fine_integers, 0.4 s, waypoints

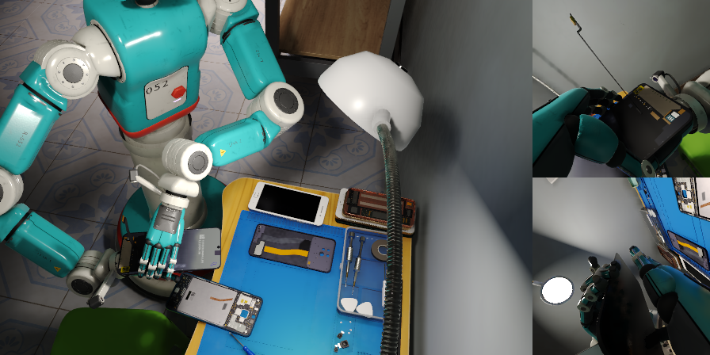R 369 -174 170, 29 37 88, 52 72 -47, 19, tips 37 69 49, 18 95 64, 2 101 68, -12 96 64, -26 80 58. L 353 -190 147, -7 -40 -91, -75 62 -21, 63, tips 12 8 77, 14 -68 81, 2 -65 84, -9 -64 81, -24 -81 57. Camera 756 -271 782, -50 39 -77, 62 79 0
36937,-17428,16980,-4659,1654,-6169,1909,3680,6884,4868,1771,9456,6410,242,10109,6758,-1190,9592,6397,-2594,7997,5784,35316,-18974,14747,11668,-26169,5012,6340,1242,765,7675,1428,-6849,8109,171,-6508,8408,-915,-6407,8116,-2440,-8062,5716

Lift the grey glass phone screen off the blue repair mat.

36932,-17428,16977,-4658,1654,-6168,1958,3683,6911,4879,1780,9420,6389,245,10120,6746,-1155,9576,6391,-2621,8102,5605,35189,-18878,13139,11566,-26314,5037,4936,994,372,7686,1450,-6386,8203,257,-5632,8399,-822,-5610,8179,-2448,-7989,5793
